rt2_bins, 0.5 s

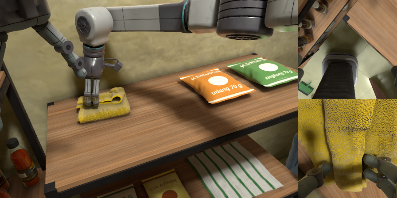R 775 -348 891, 21 7 -98, -58 81 -6, 48, tips 0 -33 145, 12 32 146, -12 32 147. L 558 -73 1102, 0 0 -100, 0 -100 0, 126, tips 0 75 145, 12 -74 147, -12 -74 147. Camera 270 80 1244, 48 -71 -51, -85 -52 -9

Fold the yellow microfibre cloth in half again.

0 128 128 128 128 128 128 184 128 133 128 128 122 128 128 123 128 128 128 128 128 128 128 0 128 128 128 128 128 128 128 128 128
